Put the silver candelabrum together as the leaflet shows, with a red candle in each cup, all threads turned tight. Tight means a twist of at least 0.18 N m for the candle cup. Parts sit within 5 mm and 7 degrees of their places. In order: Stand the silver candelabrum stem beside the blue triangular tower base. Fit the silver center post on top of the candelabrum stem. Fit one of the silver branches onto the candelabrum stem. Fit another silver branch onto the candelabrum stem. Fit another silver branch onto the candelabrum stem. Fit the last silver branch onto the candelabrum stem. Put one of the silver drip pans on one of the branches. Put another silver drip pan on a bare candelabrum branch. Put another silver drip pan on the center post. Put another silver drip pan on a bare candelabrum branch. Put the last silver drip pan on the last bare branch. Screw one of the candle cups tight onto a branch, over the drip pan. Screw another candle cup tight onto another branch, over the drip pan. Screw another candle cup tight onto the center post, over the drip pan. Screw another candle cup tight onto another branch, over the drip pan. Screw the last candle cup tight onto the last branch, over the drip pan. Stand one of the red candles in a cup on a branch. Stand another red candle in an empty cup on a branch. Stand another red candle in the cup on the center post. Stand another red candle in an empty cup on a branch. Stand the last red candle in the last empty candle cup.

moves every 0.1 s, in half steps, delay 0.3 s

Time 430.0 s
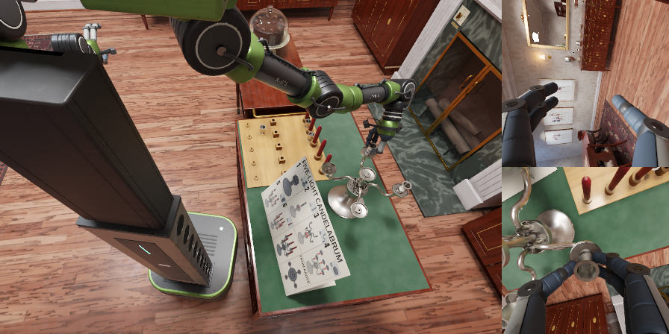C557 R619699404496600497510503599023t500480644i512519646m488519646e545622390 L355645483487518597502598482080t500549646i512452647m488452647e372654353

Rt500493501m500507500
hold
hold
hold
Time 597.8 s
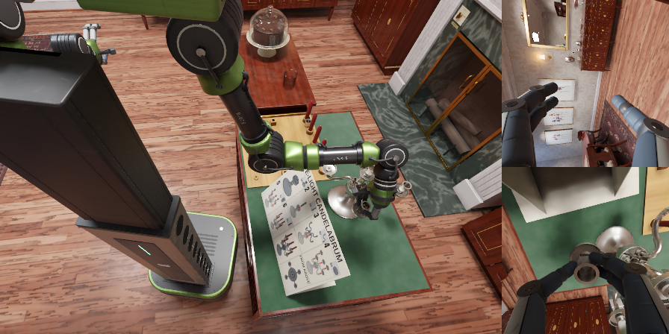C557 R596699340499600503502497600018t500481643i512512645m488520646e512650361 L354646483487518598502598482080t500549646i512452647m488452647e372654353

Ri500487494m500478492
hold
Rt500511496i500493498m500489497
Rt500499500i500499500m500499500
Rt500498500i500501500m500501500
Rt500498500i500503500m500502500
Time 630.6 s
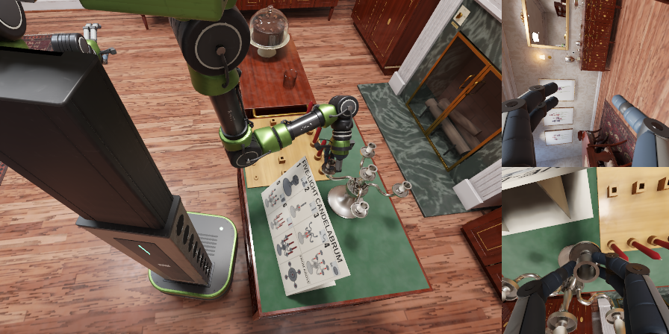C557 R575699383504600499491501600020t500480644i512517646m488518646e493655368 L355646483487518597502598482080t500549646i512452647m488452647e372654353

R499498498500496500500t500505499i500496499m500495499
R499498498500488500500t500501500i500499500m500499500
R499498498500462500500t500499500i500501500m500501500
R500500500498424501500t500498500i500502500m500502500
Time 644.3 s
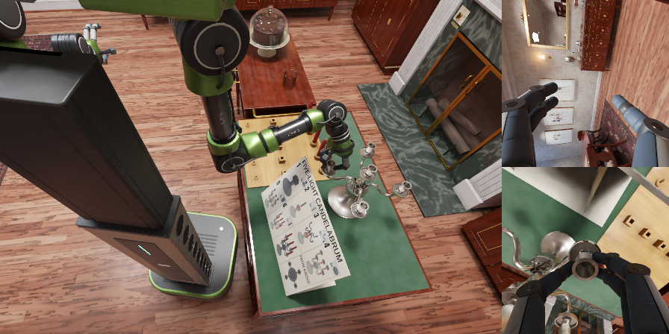C557 R576699383503600500443502582020t500480644i512518646m488514646e486656366 L355645483487518598502598482080t500549646i512452647m488452647e372654353

R496496498498464501500t500499500i500502500m500502500
R497498499496412501500
R497498499496380501500
R497498499494366499500
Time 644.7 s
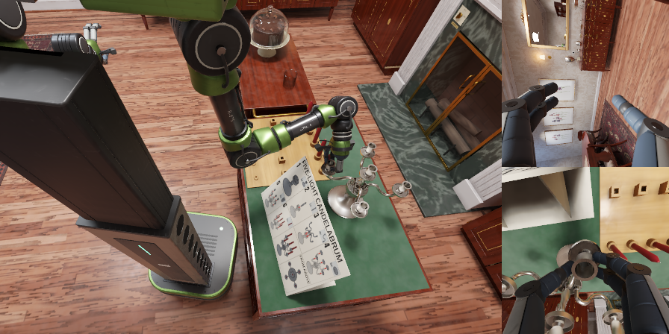C557 R576699383504600500483501599023t500477644i512519646m488515646e491655368 L355645483487518598502598482080t500549646i512452647m488452647e372654353

R500498500494362499500
R500496500494368499500t500498501i500499501m500502501
R502496499498410497500t500508498i500494499m500495499
R502496499499466496500t500518493i500487495m500487495
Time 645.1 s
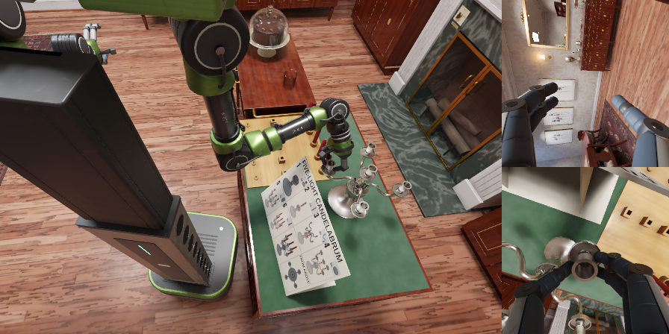C557 R575699383502600500427502568025t500477644i512520646m488516646e481656363 L355646483487518597502598482080t500549646i512452647m488452647e372654353

R501498497502534496500t500525489i500481492m500480492
R501498497503586498500t500520491i500482493m500484493
R499498496503620498500t500518493i500483494m500486495
R499496496503634498500t500517494i500485495m500488496
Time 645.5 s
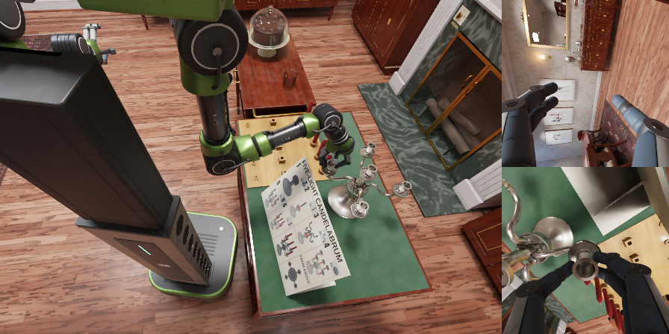C557 R576699383503600499405503531020t500480644i512519646m488514645e477656362 L355646483487518598502598482080t500549646i512452647m488452647e372654353

R498496497503638498500t500516494
R498496497503632498500t500512496i500489497m500491497
R498496497502588499500t500505499i500497499m500497499
R496496498500534500500t500500499i500501500m500501500
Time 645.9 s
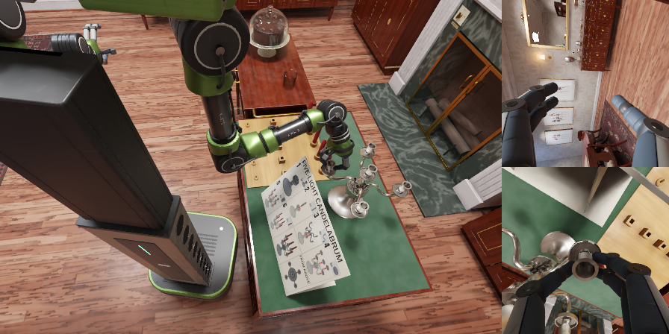C557 R576700383503600500443502582019t500480644i512518646m488513645e486656366 L355645483487518598502598482080t500549646i512452647m488452647e372654353

R496498498498464501500t500500499i500501500m500501500
R497498499496412501500
R497498499496380501500t500501500
R497496499496366501500t500501500
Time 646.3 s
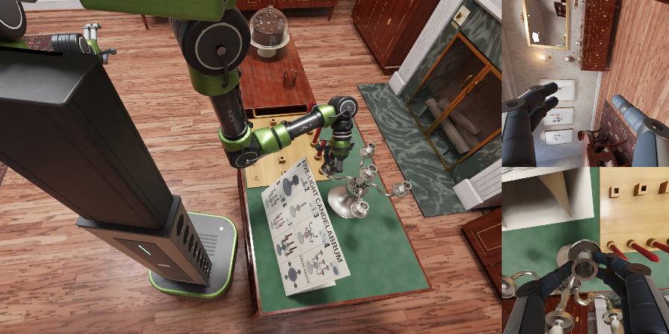C557 R576699383504600500483501599022t500478644i512519646m488515646e491655368 L355645483487518598502598482080t500549646i512452647m488452647e372654353

R497496499494360499500
R500496500493368497500i500498500m500499500
R502496499497410495500t500511497i500490497m500491497
R501496497499466496500t500520492i500483494m500484493
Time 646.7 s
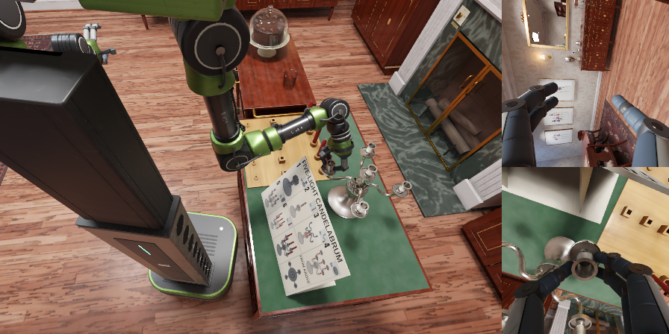C557 R575699383502600500427501569023t500477644i512520646m488515646e481656363 L355646483487518597502598482080t500549646i512452647m488452647e372654353

R501498497502534496500t500522491i500481493m500482493
R499500496503586498500t500520492m500484493
R499498496504618499500t500518493i500484494m500486494
R499498496503632498500t500516494i500486495m500488495
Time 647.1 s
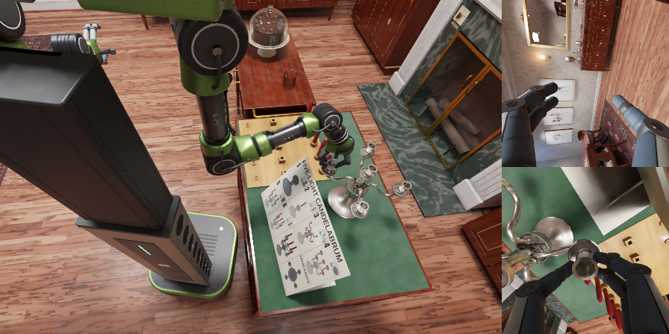C557 R575699383503600499405503531019t500480643i512519646m488512645e477656362 L355646483487518597502598482080t500549646i512452647m488452647e372654353

R499498496503638498500t500515495i500487496m500489496
R497496495503632498500t500514495i500488496m500490496
R497496495502596499500t500513495
Rt500512496i500489497m500491497
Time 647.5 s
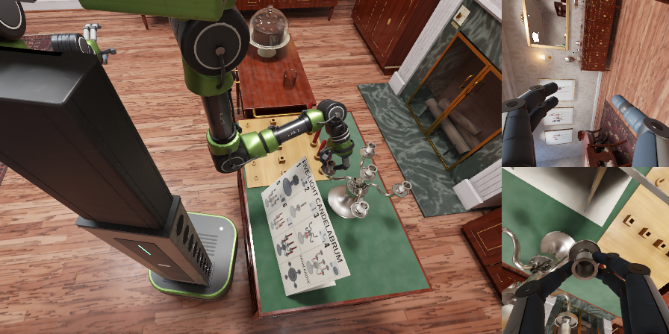C557 R576700383503600500443502582019t500480644i512518646m488512645e486656366 L355645483487518598502598482080t500549646i512452647m488452647e372654353

Ri500490497
R496496498498506501500m500492497
Rt500511497
Ri500491497
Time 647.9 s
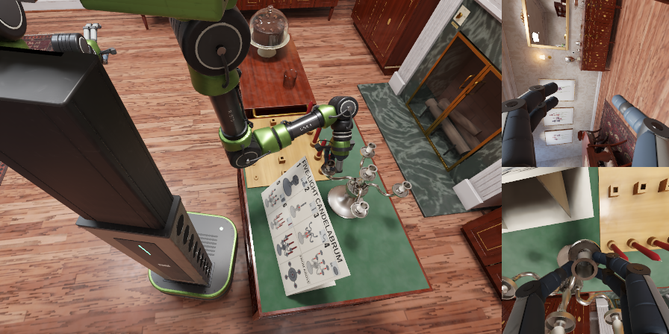C557 R576699383504600500490501599019t500479644i512518646m488512646e493655368 L355645483487518598502598482080t500549646i512452647m488452647e372654353

Rt500510497m500493497
R496498498500496500500t500505499i500495499m500496499
R496498498500488500500t500500499i500499500m500499500
R496498498500462500500t500499500i500501500m500501500
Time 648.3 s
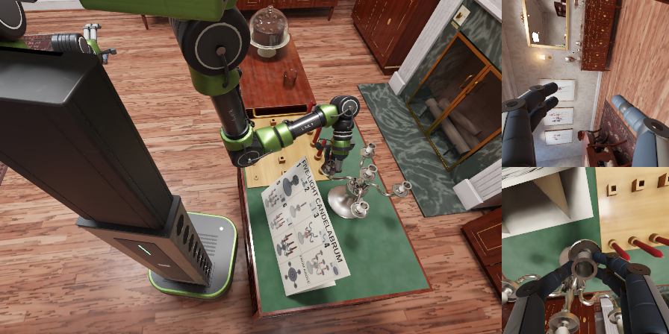C557 R576699383503600499492501600020t500479644i512518646m488513646e493655368 L355645483487518597502598482080t500549646i512452647m488452647e372654353

R497498499498424501500t500499500i500502500m500502500
R497498499496390501500
R497498499496370501500
R497498499494360499500
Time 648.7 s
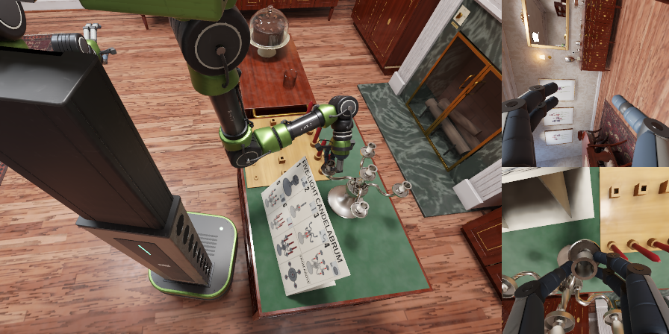C557 R576699383503600499474501597023t500477645i512520646m488514646e490655367 L355645483487518597502598482080t500549646i512452647m488452647e372654353

R498496501496358498500
R500496500495386496500t500499501
R502496499498436494500t500508498i500493498m500494498
R502496496499500496500t500516494i500487495m500487495
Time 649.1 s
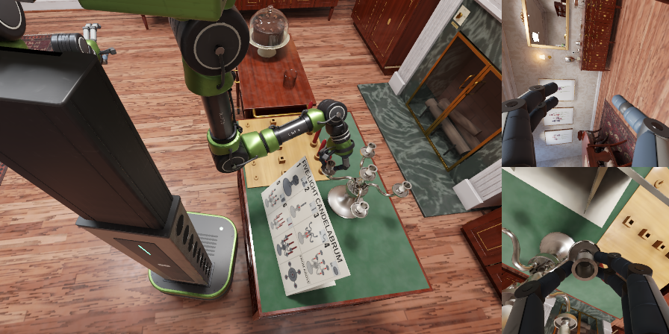C557 R575700383501600499415502553025t500476645i512521646m488515646e480656363 L355646483487518597502598482080t500549646i512452647m488452647e372654353

R501498497503562498500t500520492i500483494m500484494
R501498497504604499500t500513495i500489496m500489496
R499498496506628498500t500509497i500491498m500492497
R499496496503636498500i500492498m500494498
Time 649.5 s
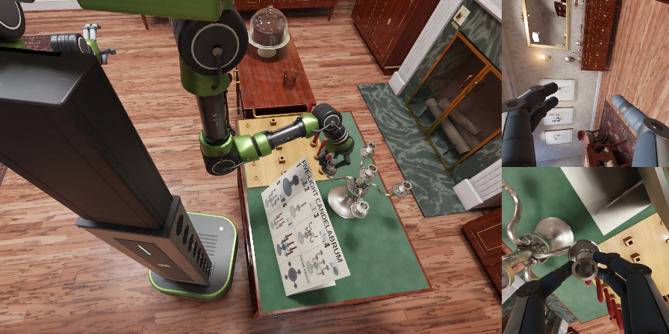C557 R575699383503600499409503540019t500480644i512518646m488513646e477656362 L355646483487518597502598482080t500549646i512452647m488452647e372654353

R497496495503640498500t500508498i500493498
R497496495502612499500t500504499i500496499m500497499
R498496497500564500500t500501500i500500499m500499500
R496496498498498501500t500499500i500502500m500501500
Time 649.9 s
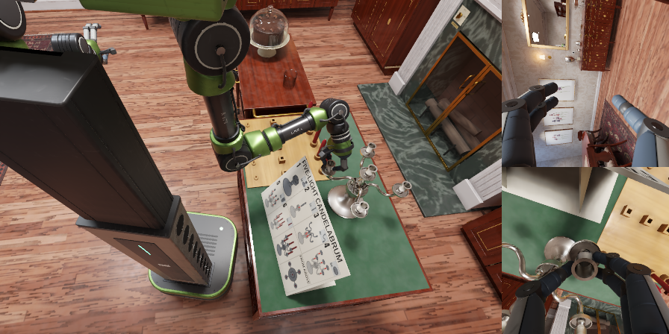C557 R576700383503600500460501592020t500479644i512518646m488513646e488656366 L355645483487518598502598482080t500549646i512452647m488452647e372654353

R497496499497436502500
R497498499496392501500
R497498499496370501500
R497498499494362499500t500501499
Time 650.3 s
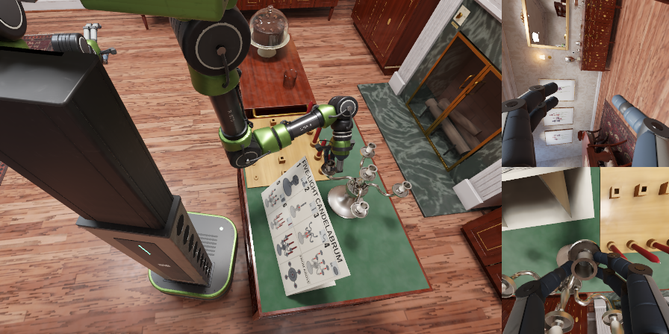C557 R576699383503600499474501596024t500477645i512520646m488514646e490655367 L355645483487518597502598482080t500549646i512452647m488452647e372654353

R499496498496360498500
R500496500496386498500t500502500i500499500m500498500
R502496499498436497500t500512497i500491498m500491497
R501498497499500496500t500520492i500484494m500484493
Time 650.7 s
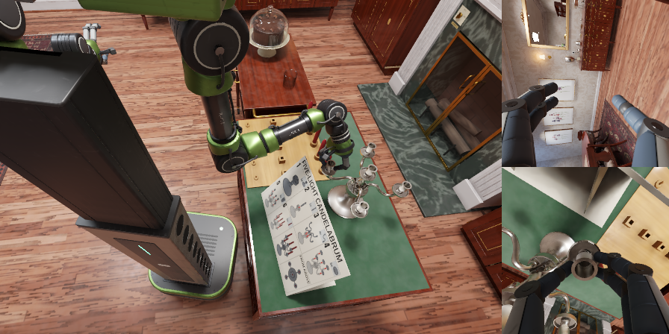C557 R575700383502600499415502553024t500477644i512520646m488515646e480656363 L355646483487518597502598482080t500549646i512452647m488452647e372654353

R499498496502562496500t500522490i500482493m500482492
R499498496505606497500t500516494i500485495m500486495
R499498496505628497500t500511497i500490497m500491497
R499496496503636498500t500509498i500492498m500493498
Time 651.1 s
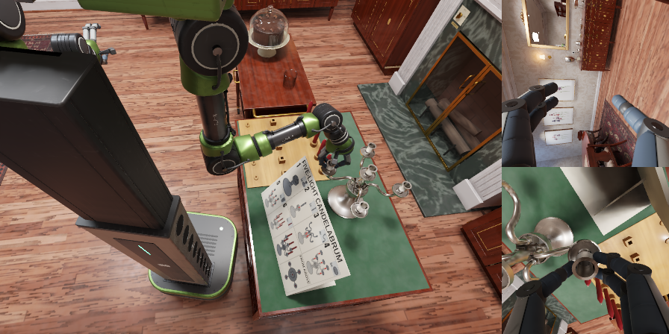C557 R575700383503600499408503540018t500480644i512519645m488512645e477656362 L355646483487518597502598482080t500549646i512452647m488452647e372654353

R497496495503638498500t500508498i500493498m500494498
R497496495502612499500t500505499i500496499m500497499
R497496495500564500500t500501500i500500499m500499500
R496498498498498501500t500499499i500502500m500501500
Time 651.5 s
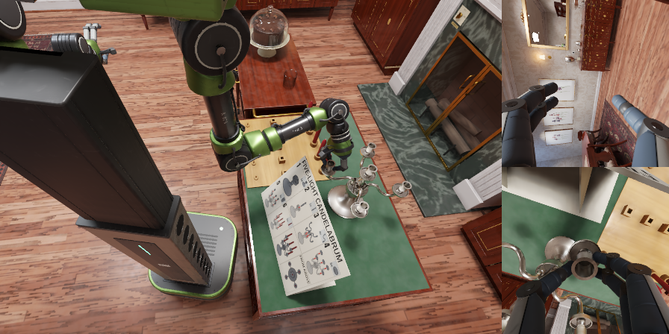C557 R576700383504600500460502592020t500479645i512518646m488512646e488656366 L355645483487518598502598482080t500549646i512452647m488452647e372654353

R497498499498436501500t500499499m500501499
R497498499497392502500m500501499
R497496499496370501500m500501500
R497496499494362499500
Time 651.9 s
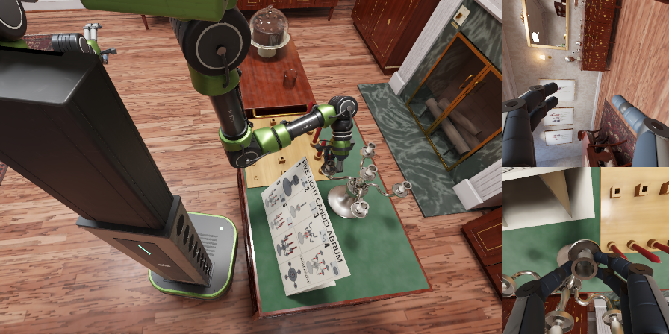C557 R576700383503600499474502596023t500477644i512520646m488513646e490655367 L355645483487518597502598482080t500549646i512452647m488452647e372654353

R497496499494360499500
R500496500496386498500t500501500i500499500m500498499
R503496498498436497500t500511497i500491498m500490497
R503496498501500494500t500521492i500483494m500483493
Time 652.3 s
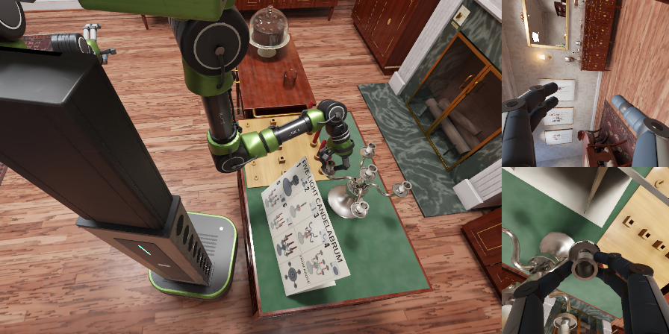C557 R575700383502600499415502553024t500477644i512521646m488515646e480656363 L355646483487518597502598482080t500549646i512452647m488452647e372654353

R501498497502562496500t500523490i500482493m500481492
R499498496503604498500t500520492i500483494m500483493
R499498496503626498500t500514496i500489497m500489496
R499498496503636498500t500511497i500491498m500491497
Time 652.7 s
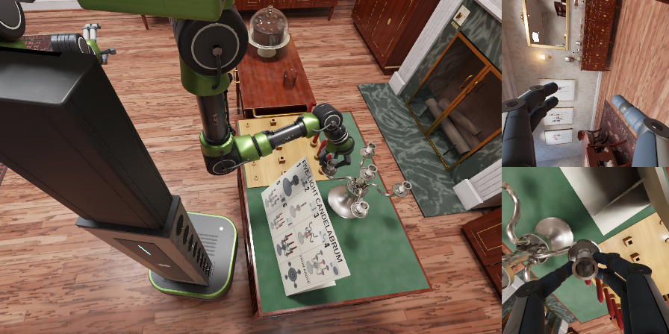C557 R575699383503600499409503541019t500480643i512518645m488512645e477656362 L355646483487518597502598482080t500549646i512452647m488452647e372654353

R497496495503638498500t500510497i500492498m500492497
R497496495503612498500t500506498i500496498m500496498
R497496495500564500500t500501500i500500499m500499500
R496496498498498501500t500499500i500501500m500501500
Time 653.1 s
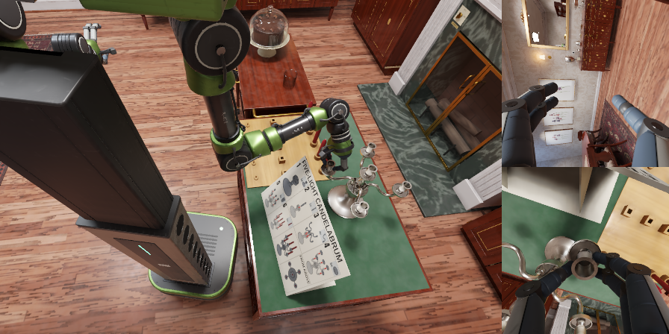C557 R576700383503600500460501592020t500479644i512518646m488512646e488656366 L355645483487518598502598482080t500549646i512452647m488452647e372654353

R497496499497436502500i500501500
R497498499496394501500t500500499
R497498499496370501500
R497498499496362501500
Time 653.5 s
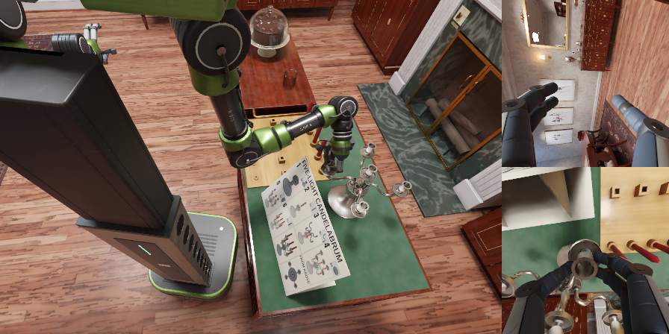C557 R576699383503600499473501596023t500477645i512520646m488514646e490655367 L355645483487518597502598482080t500549646i512452647m488452647e372654353

R497498499496360498500
R499496498497386495500t500501500i500499500m500498499
R501496497498436494500t500511497i500491498m500491497
R502496496499500496500t500521492i500484494m500484493
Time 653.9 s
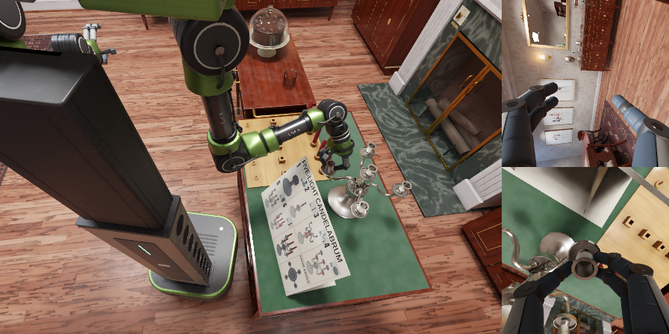C557 R575700384501600499415501553023t500477644i512520646m488514646e480656363 L355646483487518597502598482080t500549646i512452647m488452647e372654353

R502498496503562498500t500523490i500481493m500481492
R501498497504604499500t500521491
R499498496504628499500t500515495i500487496m500488496
R498496494503636498500t500511496i500490497m500492497
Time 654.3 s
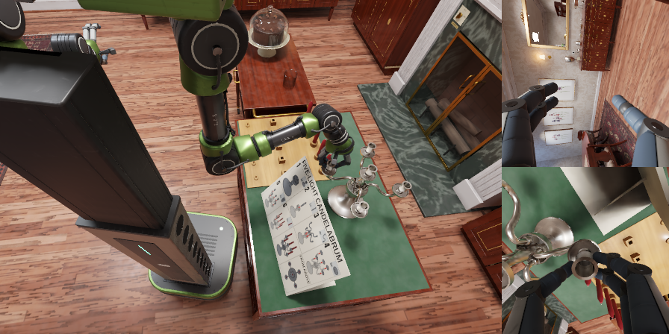C557 R575700383503600499409503540018t500480643i512519645m488511645e477656362 L355646483487518597502598482080t500549646i512452647m488452647e372654353

R497496495503638498500t500510497i500491497m500492497
R497496495502612499500t500506499i500495499m500496499
R495496496500564500500t500501500i500499500m500499500
R496496498498498501500t500500499i500501500m500501500
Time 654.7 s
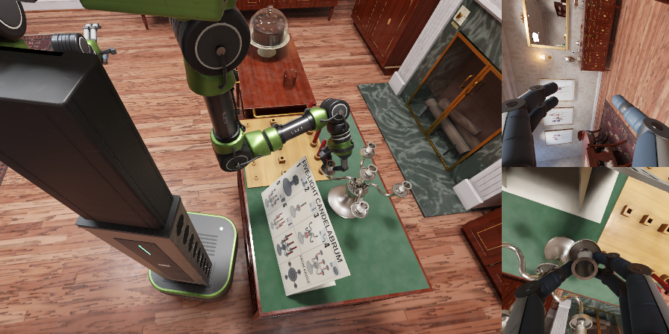C557 R576700383503600500460501592019t500479644i512518645m488511646e488656366 L355645483487518598502598482080t500549646i512452647m488452647e372654353

R496498498496436501500t500500499
R497498499496392501500
R496498501496370501500
R497496499496362501500
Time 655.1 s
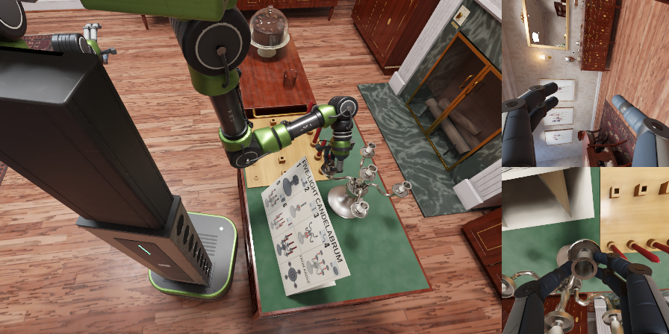C557 R576700383503600499474501597023t500477644i512520646m488513646e490655367 L355645483487518597502598482080t500549646i512452647m488452647e372654353

R497496499494358499500
R501496497495386496500t500501501i500499500m500498500
R501496497497434495500t500511497i500491497m500490496
R502496496499500496500t500520492i500483494m500483492
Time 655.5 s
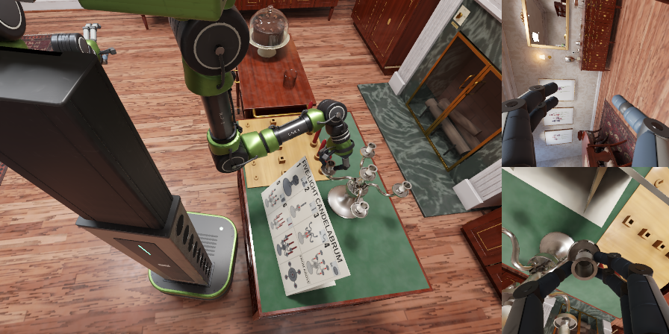C557 R575700384501600499415501553023t500477644i512520646m488513646e480656363 L355646483487518597502598482080t500549646i512452647m488452647e372654353

R501498497503560498500t500521491i500481493m500482492
R499498496505604497500t500518493i500484495m500485494
R499498496505628497500t500512496i500490497m500491496
R499496496503636498500t500510497i500491498m500492497
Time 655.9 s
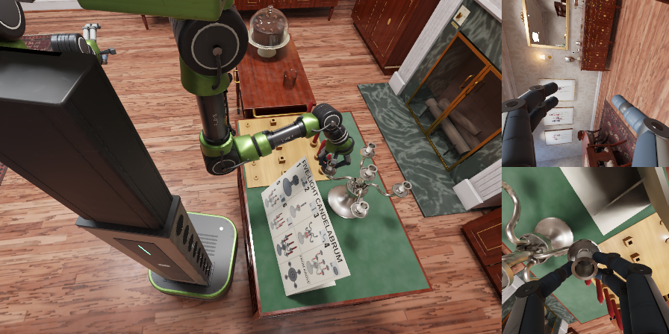C557 R575700384503600499409503541018t500479643i512518645m488511645e477656362 L355646483487518597502598482080t500549646i512452647m488452647e372654353

R498496494503638498500t500509498i500492498m500493498
R497496495502616499500
R497496495500574500500t500509498i500493498m500493498
Rt500508498i500494499m500494498
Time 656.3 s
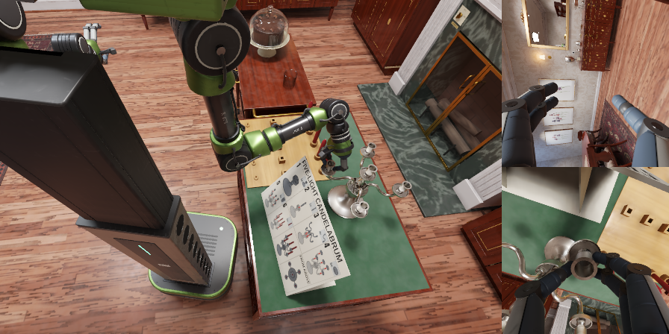C557 R576700383504600500460501592019t500479644i512518646m488511646e488656366 L355645483487518598502598482080t500549646i512452647m488452647e372654353

hold
Rt500507498m500494498
Rt500506498i500495498m500495498
R494498499500498500500t500504499i500497499m500497499
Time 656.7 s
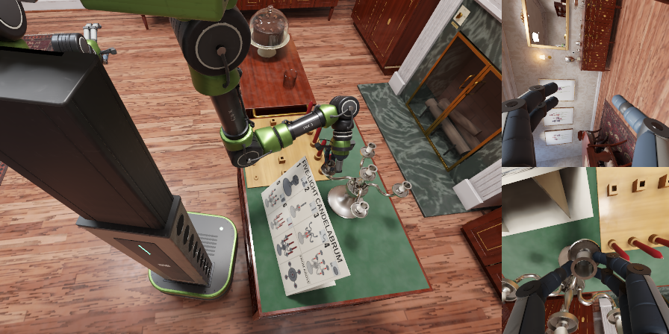C557 R576700383504600499491501600020t500479645i512519646m488511646e493655368 L355645483487518597502598482080t500549646i512452647m488452647e372654353

R494498499500490500500t500501500i500499500m500499500
R494498499500476500500t500499500i500501500m500501500
R496498498498440501500t500498500i500502500m500502500
R496498498498404501500t500497500i500503500m500503500
R497498499496378501500t500497500i500503500m500504500
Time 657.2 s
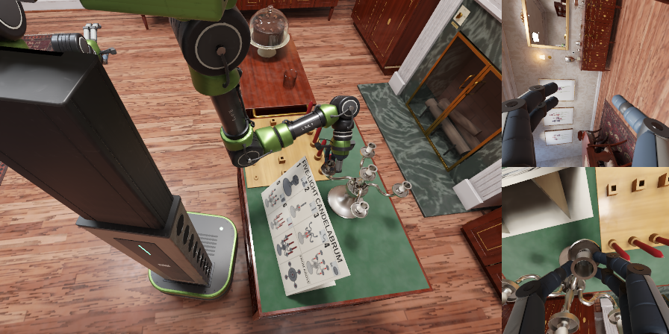C557 R576699383504600499489501599021t500478645i512519646m488512647e492655368 L355645483487518597502598482080t500549646i512452647m488452647e372654353

R497498499494374499500t500499500
R499496498496406498500t500502500
hold
hold
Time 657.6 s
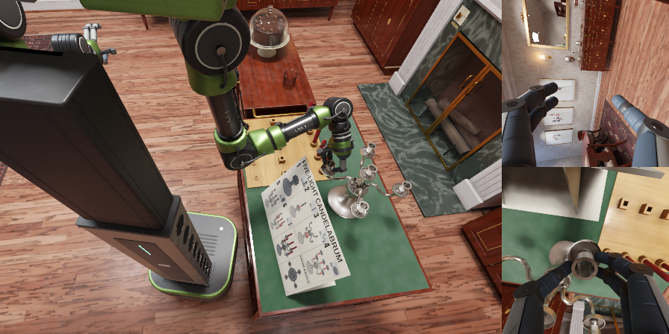C557 R576700383502600499442502581028t500474645i512522646m488516647e484656365 L355646483487518597502598482080t500549646i512452647m488452647e372654353

hold
Rm500500499
hold
R498498497502500499500t500501501i500498500m500504500
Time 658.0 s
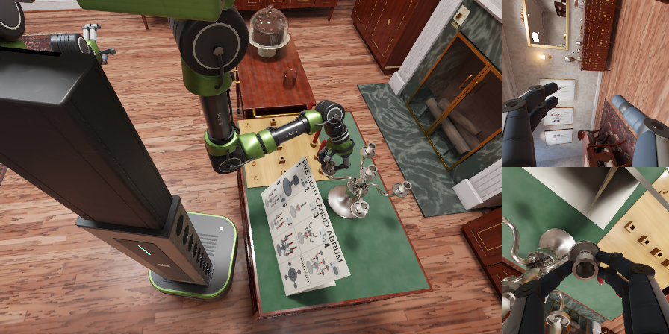C557 R576699383503600499420503560027t500477645i512523646m488517647e480656363 L355645483487518598502598482080t500549646i512452647m488452647e372654353

R497496495503500498500
R497496492505500497500t500504500i500495500m500496500
Rt500505500m500496500
Rt500506500i500495500m500495500
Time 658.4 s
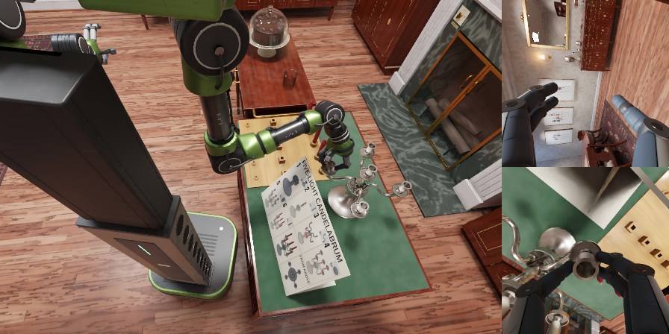C557 R576699383504600500420503559027t500477646i512522646m488520646e480656363 L355646483487518598502598482080t500549646i512452647m488452647e372654353

Rt500505498i500496499m500496499
Rt500515493i500488495m500488495
Rt500523489i500482493m500481492
R499498498501514502500t500518492i500486495m500485494
R498498497503540501500
